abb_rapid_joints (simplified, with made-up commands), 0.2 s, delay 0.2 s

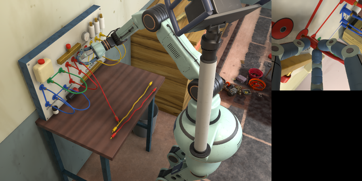R joints 18 41 89 -88 -67 -55, 655 26 1061, 55 78 -30, -84 52 -17, 11, tips 0 -21 147, 11 5 146, -7 5 146. Torso joints 289. Base. Camera -132 911 1948, 32 -64 -70, -89 -45 1
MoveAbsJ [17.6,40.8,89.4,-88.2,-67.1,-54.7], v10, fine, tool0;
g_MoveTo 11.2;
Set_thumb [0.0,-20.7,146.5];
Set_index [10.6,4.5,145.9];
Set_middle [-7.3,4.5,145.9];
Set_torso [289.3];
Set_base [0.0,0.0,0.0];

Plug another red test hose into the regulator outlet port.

MoveAbsJ [17.5,42.3,85.9,-88.9,-66.8,-52.4], v80, fine, tool0;
g_MoveTo 0.0;
Set_thumb [0.0,-20.6,146.8];
Set_index [5.0,2.4,143.4];
Set_middle [0.9,-0.5,142.0];
Set_base [0.1,0.0,0.0];
